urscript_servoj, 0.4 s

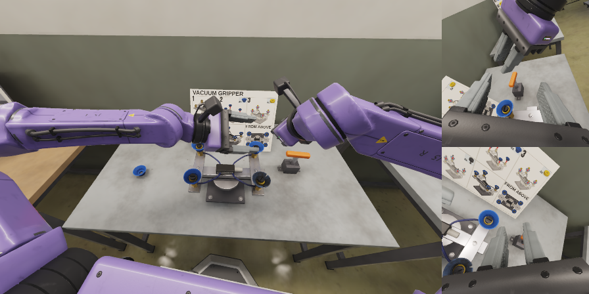R joints 114 47 99 127 39 110 -6, 478 -109 325, 72 4 -69, 54 -66 52, 26. L joints 139 54 60 132 -55 -10 147, 423 -21 336, 33 -89 -30, -86 -16 -49, 74. Torso joints 685. Base. Head 9 48. Camera 129 12 600, 66 11 -74, 16 -99 0
servoj([1.9967, 0.8253, 1.7241, 2.2152, 0.6798, 1.9217, -0.1070]) # right
rq_move(184) # right
servoj([2.4213, 0.9414, 1.0517, 2.3064, -0.9560, -0.1789, 2.5621]) # left
rq_move(54) # left
set_torso([0.685])
set_base([0.000, 0.000, 0.0000])
set_head([0.1574, 0.8317])

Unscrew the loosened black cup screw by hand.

servoj([1.9849, 0.6541, 1.7093, 2.1997, 0.6192, 2.2719, 0.5485]) # right
servoj([2.2167, 1.3628, 1.2175, 2.3629, -0.3896, -0.7827, 2.5101]) # left
set_base([0.000, 0.000, 0.0005])
